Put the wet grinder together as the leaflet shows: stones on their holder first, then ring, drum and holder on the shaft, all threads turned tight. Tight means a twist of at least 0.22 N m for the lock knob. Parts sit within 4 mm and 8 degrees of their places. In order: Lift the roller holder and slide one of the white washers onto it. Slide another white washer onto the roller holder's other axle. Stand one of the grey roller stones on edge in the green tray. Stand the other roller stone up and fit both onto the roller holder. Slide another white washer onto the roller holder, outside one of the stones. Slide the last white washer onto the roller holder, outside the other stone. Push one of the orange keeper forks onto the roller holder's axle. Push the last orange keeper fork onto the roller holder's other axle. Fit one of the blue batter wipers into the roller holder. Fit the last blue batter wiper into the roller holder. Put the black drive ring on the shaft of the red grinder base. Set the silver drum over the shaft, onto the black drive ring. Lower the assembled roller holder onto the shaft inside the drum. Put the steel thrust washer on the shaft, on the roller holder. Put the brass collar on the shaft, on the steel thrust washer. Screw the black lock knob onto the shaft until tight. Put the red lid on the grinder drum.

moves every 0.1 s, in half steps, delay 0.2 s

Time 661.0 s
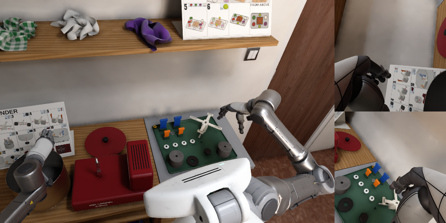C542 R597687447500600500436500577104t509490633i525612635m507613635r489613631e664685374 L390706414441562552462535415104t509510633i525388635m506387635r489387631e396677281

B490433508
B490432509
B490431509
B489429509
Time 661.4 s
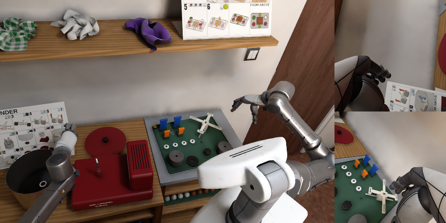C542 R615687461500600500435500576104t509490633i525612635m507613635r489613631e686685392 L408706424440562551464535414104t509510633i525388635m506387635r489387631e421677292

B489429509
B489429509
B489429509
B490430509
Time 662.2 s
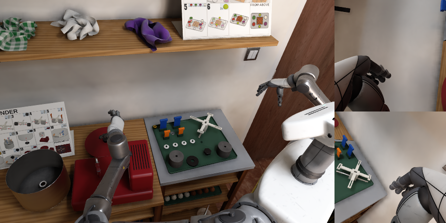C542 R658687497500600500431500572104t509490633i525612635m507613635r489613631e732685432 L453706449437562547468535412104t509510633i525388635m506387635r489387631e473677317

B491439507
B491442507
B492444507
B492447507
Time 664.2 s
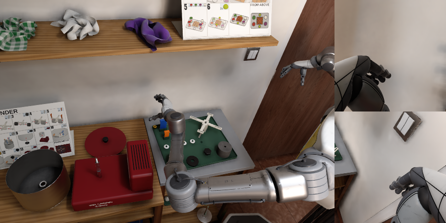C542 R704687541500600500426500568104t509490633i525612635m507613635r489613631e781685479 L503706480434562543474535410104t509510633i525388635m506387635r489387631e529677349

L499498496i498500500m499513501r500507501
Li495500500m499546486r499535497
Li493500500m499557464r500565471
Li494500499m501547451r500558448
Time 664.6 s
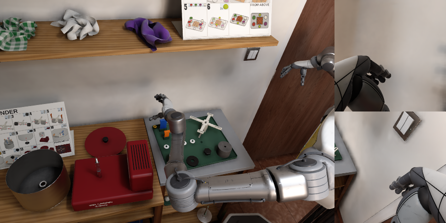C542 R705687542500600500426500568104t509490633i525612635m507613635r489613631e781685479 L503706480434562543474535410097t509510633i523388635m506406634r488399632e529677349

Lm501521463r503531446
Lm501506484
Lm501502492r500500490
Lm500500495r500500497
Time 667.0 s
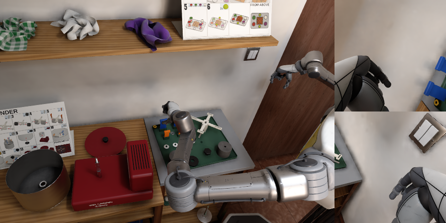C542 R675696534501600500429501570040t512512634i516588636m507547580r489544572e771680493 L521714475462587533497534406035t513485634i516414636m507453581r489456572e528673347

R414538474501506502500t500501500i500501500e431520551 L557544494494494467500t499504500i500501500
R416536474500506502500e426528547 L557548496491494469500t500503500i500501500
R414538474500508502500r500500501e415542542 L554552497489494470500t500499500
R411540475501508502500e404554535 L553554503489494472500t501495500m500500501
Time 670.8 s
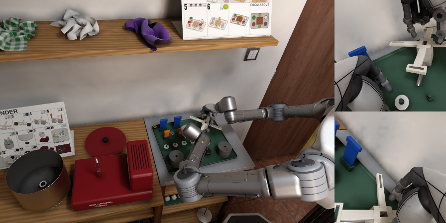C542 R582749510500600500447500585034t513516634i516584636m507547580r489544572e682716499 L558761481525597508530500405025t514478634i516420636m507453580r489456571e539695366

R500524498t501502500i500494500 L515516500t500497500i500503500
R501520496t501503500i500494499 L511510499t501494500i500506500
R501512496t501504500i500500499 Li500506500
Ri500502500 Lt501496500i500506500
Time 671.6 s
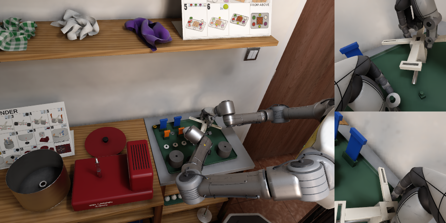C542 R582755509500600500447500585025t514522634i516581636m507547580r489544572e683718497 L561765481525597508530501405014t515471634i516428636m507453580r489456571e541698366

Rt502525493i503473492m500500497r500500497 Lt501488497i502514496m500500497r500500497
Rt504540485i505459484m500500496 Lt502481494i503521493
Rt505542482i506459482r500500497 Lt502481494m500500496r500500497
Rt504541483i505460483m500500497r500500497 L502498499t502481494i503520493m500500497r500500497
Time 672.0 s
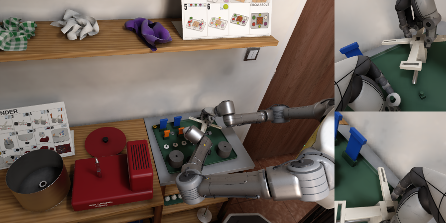C542 R582755509500600500447500585019t515526633i519576635m507547577r489544569e683718497 L561765481525597508530501405011t515470634i517431635m507453578r489456569e541698366

Rt503534488i502467488m500500497r500500497 Lt501481495i503520494m500500497r500500497
Rt502525492i502474492m500500497r500500497 Lt501481495m500500497r500500497
Rt501518495i500481495m500500497r500501497 Lt501481495m500500497r500499497
Rt502519495m500500497r500501497 Lt501481494m500500497r500499497
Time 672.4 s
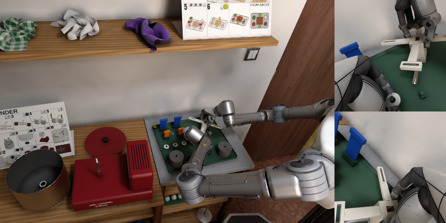C542 R582755509500600500447500585019t515526634i519576635m507547573r489544565e683718497 L561765481525597508530501405011t515470634i516431635m507453574r489456565e541698366

R500494498t502519495m500500497r500501497 Lt501481494m500500497r500499497
R500486498t502520495m500500497r500501497 L502494499t501481494m500500497r500499497
R502468499t502520495m500500497 L502486499t501481494m500500497
R504442501t502520495m500501498r500501498e489478518 L500478498500500498500t501481494m500499498r500499498e491482504
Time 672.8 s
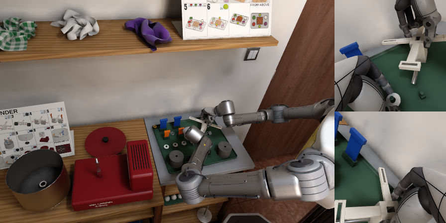C542 R582753509500600500447500584020t515526634i516576635m507548570r489545561e683718497 L561765481525597508530501405011t515470634i516431636m507453570r489455561e541698366

R505416503t503524493i503477493r500501499e483468527 L500472498502496492500t501481494m500499498r500499499e490482499
R507394506t503529491i504472491e478462529 L502466499506490483500t501481494m500498499e493492488
R508382508t504534488i505468488e474458530 L503460497511484472500t501481494m500499499
R508376510t504538486i505464486e469452531 L503454497519480459500t501481494
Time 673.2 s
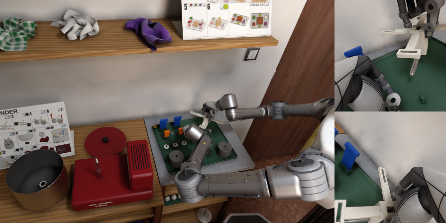C542 R583735511499600500447499585020t515526634i517576635m507548568r489546560e681713502 L561758481532594513535501406012t515470634i516431636m507451568r489454560e539696365

R510384511t505541483i506461483e470452529 L505452497523476452500t501481494
R508404508t505542482i503458481e473458524 L507452498524474453500t501481494
R506430508t505542482 L509452498526472453500t501481494
R505460505t505542482 L513452499530472454500t501481494
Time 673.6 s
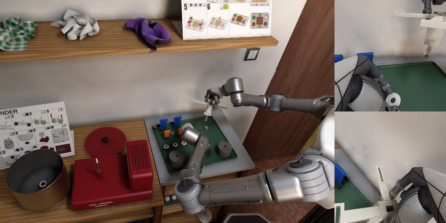C542 R584713513499600500447499585019t515527634i517576635m507548568r489546560e676704508 L563747482557575535552501414012t515470634i516431636m507451567r489454560e541701355

R503482503t506542481 L516454500534472455500t501481494
R504492499t505542481 L518454503536472457500t501481494
Rt505542482i505458481 L518456503537474460500t501481494
Rt505541482 L518458503541474461500t501481494
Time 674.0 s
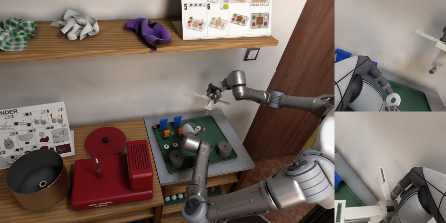C542 R585710513500600500447500585019t515528633i518576635m507548568r489546560e674701509 L566736483566543562568500427012t515470634i516431636m507451567r489454560e553718346

Rt505541482 L519462505543472461500t500481494
Rt506541482 L521464507542472463500t500481494
Rt506541482 L522468512543472468500t500481494
Rt506541482 L523472514542472472500t500481494
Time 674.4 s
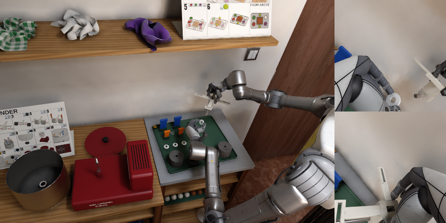C542 R585710513500600500447500585019t515527633i518576635m507548568r489546560e674701509 L569726485559504581581500441012t515470634i516431636m507451567r489454560e579736345

Rt506541482 L521480514537476476500t500481494
Rt506541482 L515488512527482484500t500481494
Rt506541482 L510496509517490490500t500481494
Rt506541482 Lt500481494
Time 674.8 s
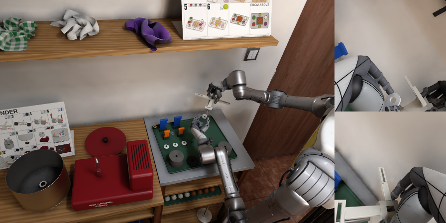C542 R585710514500600500447500585019t515527633i518576635m507548568r489546560e674701509 L572722488546479586588500453012t515470634i516431636m507451567r489454560e605744353

Rt506541481 L502498499504498499500t500481494
Rt506541481 Lt500481494
Rt506541482 Lt500481494
Rt506541482 Lt500481494
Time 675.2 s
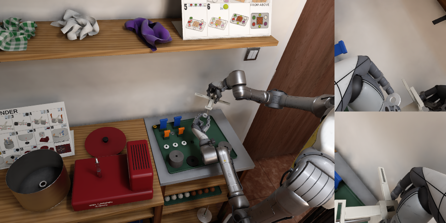C542 R585710513500600500447500585019t515528633i518576635m507548568r489546560e674701509 L572722489544474586589500455012t515470634i516431636m507451567r489454560e607745355

Rt506541482 Lt500481494
Rt506541482 Lt500481494
Rt506541482 Lt500481494
Rt506541482 Lt500481494
Rt506541482 Lt500481494
Rt506541482 Lt500481494
Rt506541482 Lt500481494
Rt506541482 L503498497499498498500t500481494
Rt506541482 L505500497499494498500t500481494
R501496496t506541482 L511500499500490498500t500481494
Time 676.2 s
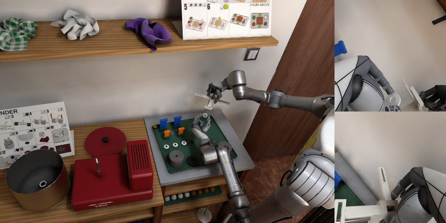C542 R585710513500600500447500585018t515528633i518577635m507548568r489546560e674701509 L572722489542474587590499456012t515470634i516431636m507451567r489454560e609745355

Rt506541482 L513500499500488498500t500481494
Rt506541482 L514502503499490498500t500481494
Rt506541482 L512500509499494498500t500481494
Rt506541482 L508500510t500481494
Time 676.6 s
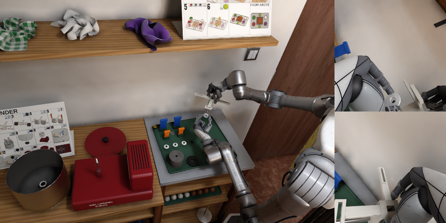C542 R585710513500600500447500585018t515528633i518577635m507548568r489546560e674701509 L574722490536474590592498462012t515470634i516431636m507451567r489454560e620745359

Rt506541482 Lt500481494
Rt506541482 L502498500t500481494
Rt506541482 Lt499481494
Rt506541482 Lt499481494
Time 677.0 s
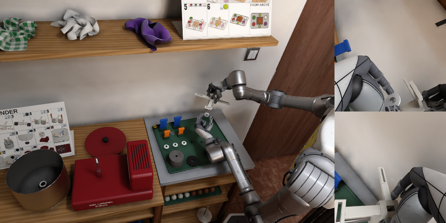C542 R585710513500600500447500585019t515528633i518576635m507548568r489546560e674701509 L575722492535474590593497463012t515470634i516431636m507451567r489454560e623745361

Rt506541482 L500498498t499481494
Rt506541482 Lt499481494
Rt506541482 L503498505t499481494
Rt506541482 L507498512t499481494
Rt506541482 L511496521t499481494
Rt506541482 L510496519t499481494
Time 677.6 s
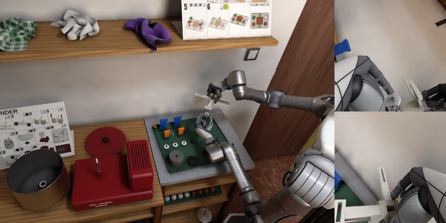C542 R585710513500600500447500585019t515528633i518576635m507548568r489546560e674701509 L576722493535474590593497463012t515470634i516431636m507451567r489454560e623745362

Rt507541482 Lt499481494
Rt507541482 Lt499481494
Rt507541482 L501498496t499481494
Rt507541482 Lt499481494
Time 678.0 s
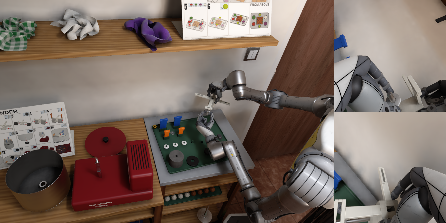C542 R585710513500600500447500585018t515528633i518577635m507548568r489546560e674701509 L577722496535474590593497463012t515470634i516431636m507451567r489454560e624744365

Rt507541482 Lt499481494
R500498494t507541482 Lt499481494
R497498487t507541482 Lt499481494
R492496475t507541482 Lt499481494
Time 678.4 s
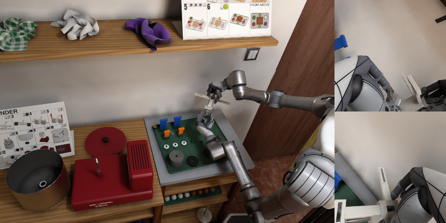C542 R585710513500600500447500585018t515528633i518577635m507548568r489546560e674701509 L577722496535474590593497463012t515470634i516431636m507451567r489454560e624744365

R488496468t507541482 Lt499481494
R487496464t507541482 Lt499481494
R487496464t507541482 Lt499484495i503517494
R489496470t507541482 Lt499493498i501507498
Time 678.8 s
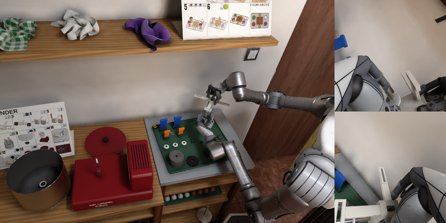C542 R583710509500600500447500585018t515528633i518577635m507548568r489546560e670702507 L577722496535474590593497463012t515470634i516431636m507451567r489454560e624744365

R493496480t507541482 Lt500501500i500499500
R497498489t507541482
R500498494t507541482 Li500499500
Rt507541482 Lt500501500
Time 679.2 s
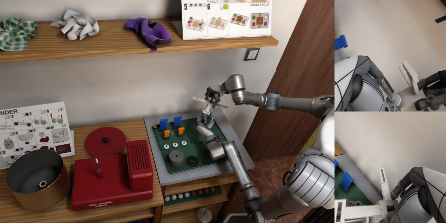C542 R580710503500600500447500585018t515528633i518577635m507548568r489546560e667703505 L577722496535474590593497463015t515471634i516429636m507451567r489454560e624744365

Rt507541482 Lt500502500i500498500
Rt507541482 Lt499506500i500493500m500501503r500501502
Rt507541482 Lt499508500i500491500m500502507r500501506
R500496498t507541482 Lt499505500i500494500m500502508r500501506
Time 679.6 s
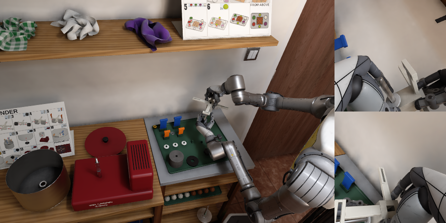C542 R580710503500600500447500585018t515528633i518577635m507548568r489546560e667703505 L577722496535474590593497463017t515473634i516427636m507451568r489454560e624744365

Rt507541482 L499498496m500501508r500501506
Rt507541482 Lm500500506r500501505
Rt507541482 Lt500499500r500501504
Rt507541482 Lr500501503
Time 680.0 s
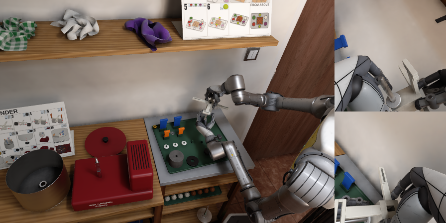C542 R580710503500600500447500585018t515528633i518577635m507548568r489546560e667703505 L577722496535474590593497463026t514479634i516420636m507454578r489456568e624744365

Rt507541482
Rt507541482 L500498494
Rt507541482 L495502486
Rt507541482 L490506475495500503500
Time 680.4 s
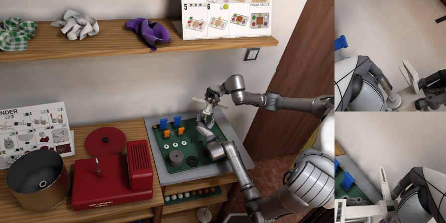C542 R580710503500600500447500585018t515528633i518577635m507548568r489546560e667703505 L577722496535474590593497463025t514478634i516420636m507453580r489457571e624744365

Rt507541482 L483512463488504505500
Rt507541482 L474516456481510510500e433506446
Rt507541482 L467520461469516515500e396498438
Rt507541482 L461524465460520521500e366486441
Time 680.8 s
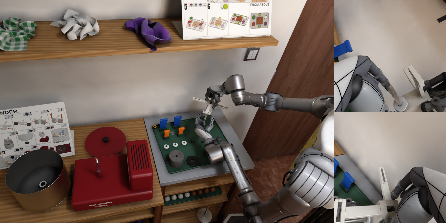C542 R581710503500600500447500585018t515528633i518577635m507548568r489546560e667703505 L573726488541486590591498459025t514478634i516420636m507453580r489457571e617746357

Rt507541482 L457526473454522525500
Rt507541482 L456528476453522529500
Rt507541482 L456530478453524531500
Rt507541482 L456532478452524533500
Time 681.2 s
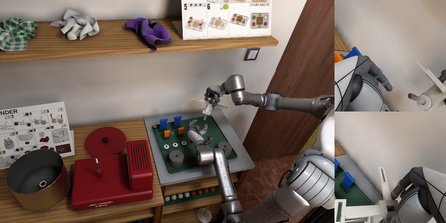C542 R580710503500600500447500585018t515528633i518577635m507548568r489546560e667703505 L564734482553524581584498446025t514478634i516420636m507453580r489457571e589740346

L455534480454524536500
L458536485455524538500
L458536485457524539500
L460536486459524541500
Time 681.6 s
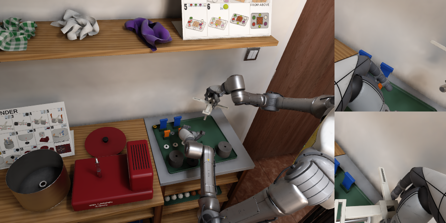C542 R580710503500600500447500585018t515528633i518577635m507548568r489546560e667703505 L556743478554558561575499434025t514478634i516420636m507453580r489457571e560724343

L464538487462524544500
L469538490464524544500
L475538492466522543500
L483534496472520538500
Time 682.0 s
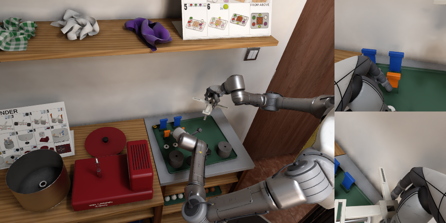C542 R580710503500600500447500585018t515528633i518577635m507548568r489546560e667703505 L546754474536589529561500421025t514478634i516420636m507453580r489457571e546710349

L490524498480514528500
L498514500489508518500
L500506498
hold
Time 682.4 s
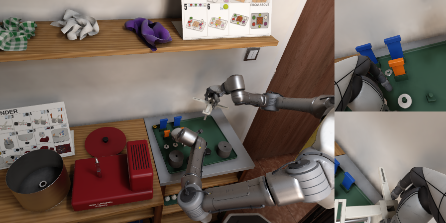C542 R580710503500600500447500585018t515528633i518577635m507548568r489546560e667703505 L543760473522596515554501416025t514478634i516420636m507453580r489457571e544706355

L502496499500500500500
L502498499
hold
L506502501
L509506504
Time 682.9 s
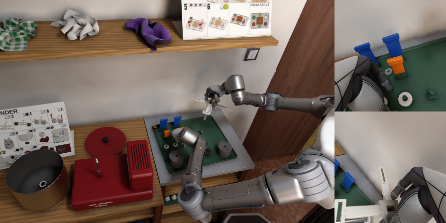C542 R580710503500600500447500585018t515528633i518577635m507548568r489546560e667703505 L543760473521597514554500416025t514478634i516420636m507453580r489457571e544706355

L513512507
L516514508
L518516509
L516516508500502500500t500498500i500504500
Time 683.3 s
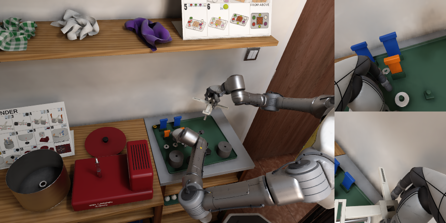C542 R580710503500600500447500585018t515528633i518577635m507548568r489546560e667703505 L546763475522597514554500416025t514478634i516420636m507453580r489457571e546708357

L513512507t501496500i500506500
L509504504t501496500i500506500
Lt501496500i500506500
L502500499t501496500i500506500
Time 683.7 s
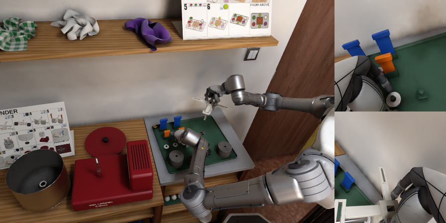C542 R580710503500600500447500585018t515528633i518577635m507548568r489546560e667703505 L548765477522597514553500415019t514475634i516426636m507453580r489457571e547709359

Li500506500
Lt501496500i500502499
Lt501495500
hold
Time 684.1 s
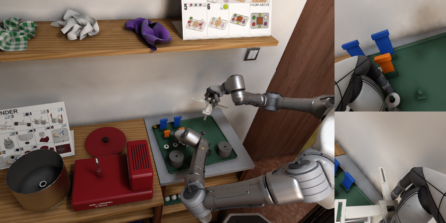C542 R580710503500600500447500585018t515528633i518577635m507548568r489546560e667703505 L548765477522597514553500415015t515472634i516429636m507453580r489457571e547709359

Lt501495500i500501500
Lt501494500i499500500
Lt501494500i499500500
Lt501493500i500501500
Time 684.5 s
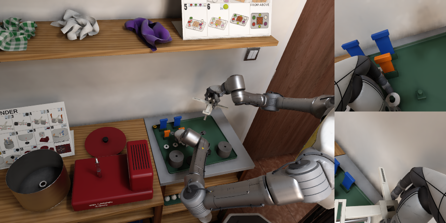C542 R580710503500600500447500585018t515528633i518577635m507548568r489546560e667703505 L548765476522597514553500415014t515471635i516428636m507453580r489457571e547709359

Lt501491499i500501500
Lt502491499
Lt501494498i500503499
Lt502487496i502511497m500500499r500500499
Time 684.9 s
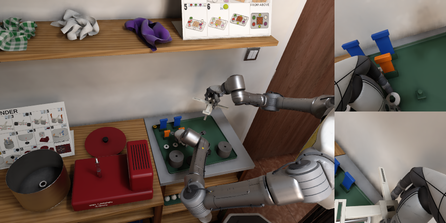C542 R580710503500600500447500585018t515528633i518577635m507548568r489546560e667703505 L548765476522597513553500415012t515469636i516427636m507453580r489457571e547709359

Lt502480494i503518495m500500497r500500497
Lt502476492i503522493m500500496
Lt502476492r500500497
Lt502476493i503520494m500500497r500500497
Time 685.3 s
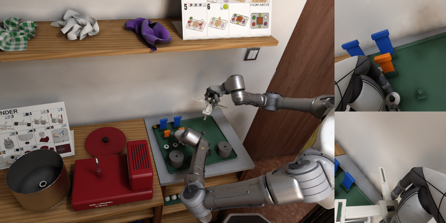C542 R580710503500600500447500585018t515528633i518577635m507548568r489546560e667703505 L548765476522597514553500415010t515468635i516429635m507453576r489457568e547709359

Lt502476493m500500497r500500497
R502496499500492500500 Lt502476493m500500497r500500497
R502494499500480500500 Lt502477492m500500497r500499497
R502494500500466500500 L502498499t502477492m500500497r500499497
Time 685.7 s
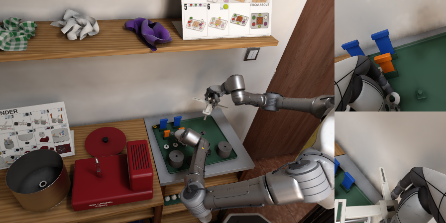C542 R580709503500600500443500582018t515528633i518577635m507548568r489546560e668703505 L548765476522597514553500415010t516467635i516429635m507453573r489457565e547709359

R503494503500454502500e541484527 Lt502477492m500500497r500499497
R505492505500446502500 L502494499t502481494i503518494m500500497r500499498
R507492506500444502500 L502490499t501487497i502512497m500499497r500499498
R506494508498442501500 L500484498500500498500t501490497i502510497r500499499
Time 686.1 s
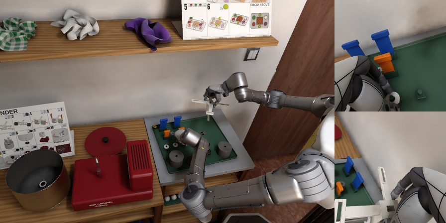C542 R580709504500600501418500558018t515528633i518577635m507548568r489546560e676700510 L548765476522597514553500415010t516466635i516428636m507453569r489455561e547709359

R506494508498442501500 L500476498503500497500t501489497i502511497m499498499r500498499
R508494508500444502500 L502464500507500489500t501489497
R508494510500446502500 L501452504512500478500t501489497
R506496510498446501500 L502440509519500468500t501489497e479474486
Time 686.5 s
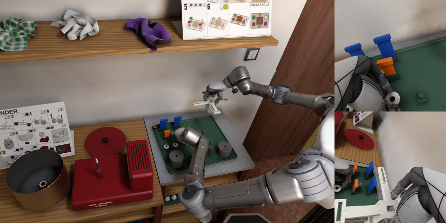C542 R582708506500600500402500519018t515528633i518577635m507548568r489546560e684696515 L548759477527595517553500415011t516467635i517428635m507451568r489453560e546708358

R504496507498446501500 L503434511523498458500t501488497i501512497
R504496507498448501500 L504432516524498453500t501485496i501514496
R506494508498448501500 L506434518526498453500t501483496i502516496
R506494510498448501500 L507438520528498456500t502481495i503518495
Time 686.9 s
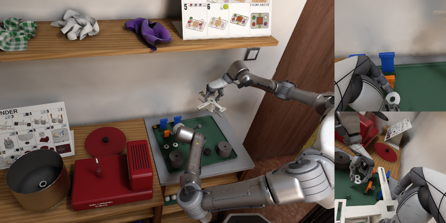C542 R582708508500600499402500480018t515528633i518577635m507548568r489546560e688690519 L550745481554578532553498416011t516467635i516428635m507451568r489453560e542703354

R506496508498448501500 L509444521526498455500t501480494i503520494
R504496507500448502500 L511450521526498455500t502478493i504522493
R504496509500450500500 L511456521527498457500t502478493
R504496507498448500500 L513464522527498459500t501478493i503522493
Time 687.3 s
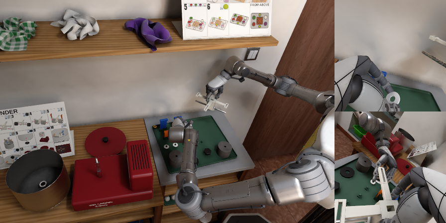C542 R583708510499600499417499444018t515528633i518577635m507548568r489546560e686685521 L553732486574549545554496416011t516466635i517428636m507451568r489453560e541702354

R504498507498448500500 L515468522527498459500t502478493
R504498507500446500500 L519474523529498460500t501481494i501519494
R506498508500446500500 L521480524529498458500t501483495i502516496
R505498505500446500500 L523484524532500457500t501481494i503519494
